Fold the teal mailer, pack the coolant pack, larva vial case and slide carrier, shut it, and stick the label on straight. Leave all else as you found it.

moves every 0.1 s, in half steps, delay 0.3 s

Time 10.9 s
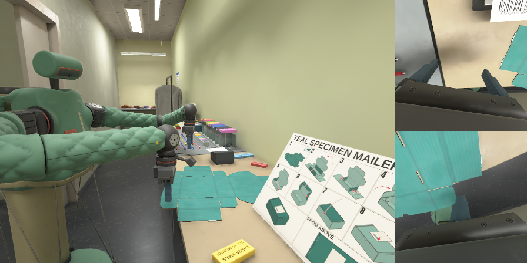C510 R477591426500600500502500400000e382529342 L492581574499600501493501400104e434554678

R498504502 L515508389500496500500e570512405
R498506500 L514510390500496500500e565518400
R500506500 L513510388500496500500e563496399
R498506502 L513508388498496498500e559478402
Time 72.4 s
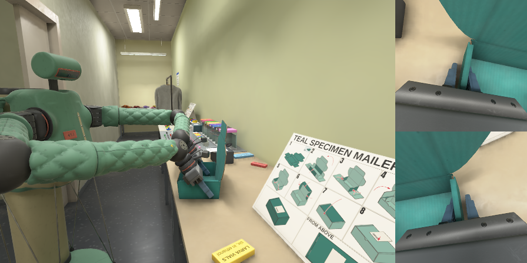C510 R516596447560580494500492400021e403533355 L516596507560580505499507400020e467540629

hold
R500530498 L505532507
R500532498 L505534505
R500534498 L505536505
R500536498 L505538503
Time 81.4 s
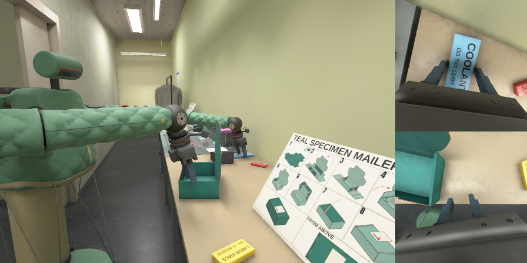C510 R497572426524597510540500408036e383518344 L574599588525597509533500406070e455540654

L498496502500500500496
L498498502500500500496
L498498502500500500496
L498498500500500500496
L498496500500500500496
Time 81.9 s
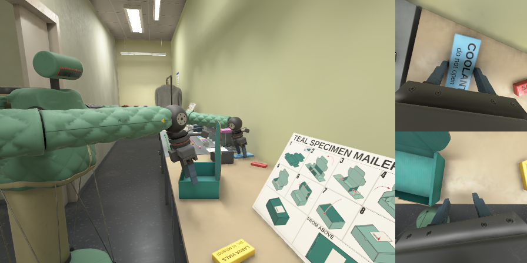C510 R497572426524597511540500408063e383518344 L574599588525597509533500406062e455540655

L498496500500500500496
L498496502500500500496
hold
R501498494 L496490501500500500496
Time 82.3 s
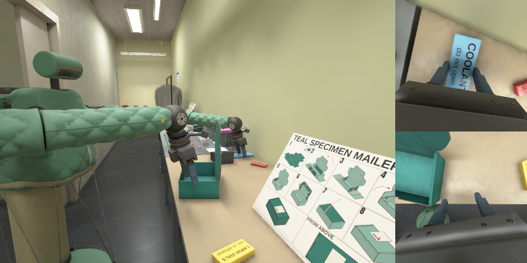C510 R497572426524597510540500408063e383518344 L574600588524597509533500406056e455540654

R516506465500496500500 L494454499500504500500
R531516433500492500500 L493412496500508500500e506470491
R540524413500490500500 L482390490500514500500e505460495
R540526411500492500500 L467394482500516500500e500464502
R542524411500494500500 L448408474500518500500e496472509
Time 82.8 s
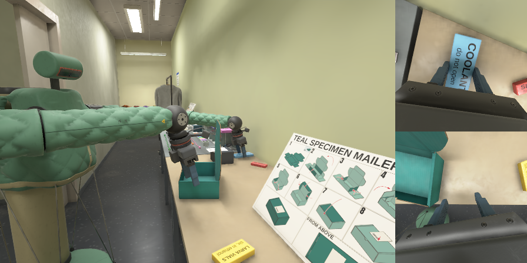C510 R500573421523597511542500409063e382519343 L574594588524597508532500405055e455536655

R544522413498494498500 L436420467500516500500e491476512
R544522413498494498500 L423436460500512500500e491482512
R542524415498496500500 L414454454500508502500e494488509
R542524411500496500500 L407470450500506502500
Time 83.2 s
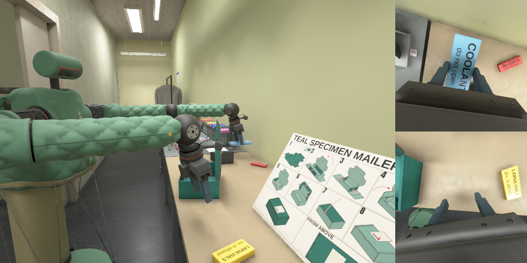C510 R509579402522597513547501412063e381522342 L566574583526596506520500402055e451528660

R542520415500494500500 L407482448498504502500
R542526413498494500500 L401494447
R540520421498494498500 L405496446500502502500e500504500
R526512448 L404498442e506500491
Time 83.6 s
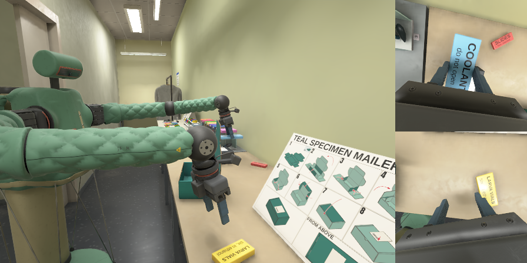C510 R518584384522597514550501414063e384525344 L549566574526596504515500401055e448526665

R508500481 L407500438e512502484
L410500435500502500500e515502481
Re520498511 L417500432
L422502427500504502500
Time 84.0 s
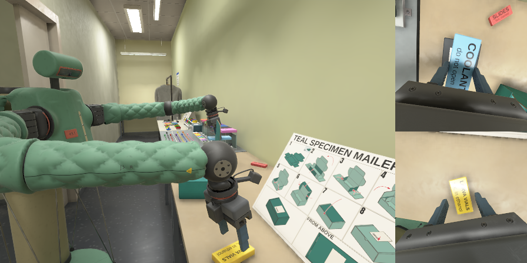C510 R525589371522597514553500416063e387528345 L530565562526597504513500401055e447526666

L426502420500504502500
L433506415500506502500
L442504413498506500500
L449504409498506500500
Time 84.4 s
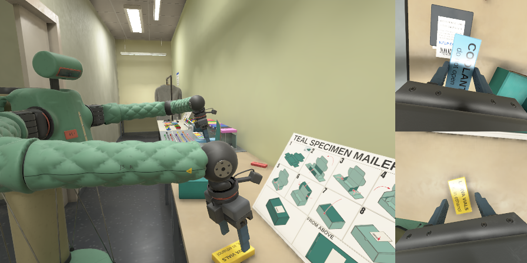C510 R525588371522597514553500415063e387527345 L513566547526597503511500401055e451525660

L454504402500508500500e545502420
Re520506511 L465506400500508500500e547502410
L474510398500508500500e544508405
R500492502e520496511 L486514397498508500500e542512403
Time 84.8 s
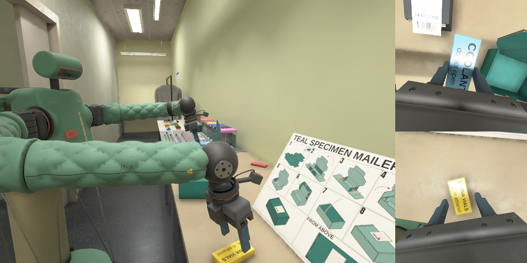C510 R525589371522597514553500415063e387527345 L501568528526597502507500400055e459526647

L498530401500508500500e538524404
L522530409498508500500e533522407
L535544424e527530416
L530526456e516522448
